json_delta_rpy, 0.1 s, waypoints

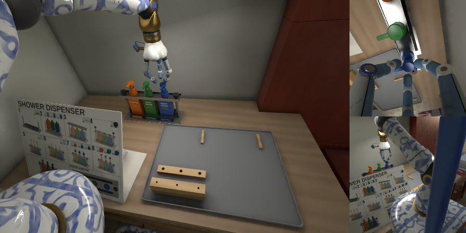R 633 -120 217, 0 -1 -100, 64 -77 1, 28, tips 0 -22 146, 19 11 147, -19 11 147. Base. Camera 77 -324 538, 71 21 -68, 20 -98 -9

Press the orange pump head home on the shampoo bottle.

{"arm": {"position": {"x": 2.0, "y": 41.9, "z": 0.6}, "rotation": {"roll": 0.2, "pitch": 0.2, "yaw": 30.9}, "grip": 0.13, "thumb": {"thumb_x": 0.0, "thumb_y": 4.9, "thumb_z": 0.0}, "index": {"index_x": -4.9, "index_y": -2.4, "index_z": 0.0}, "middle": {"middle_x": 5.4, "middle_y": -3.3, "middle_z": 0.0}}, "base": {"forward": -0.1, "left": 0.1, "turn_left": 0.0}}
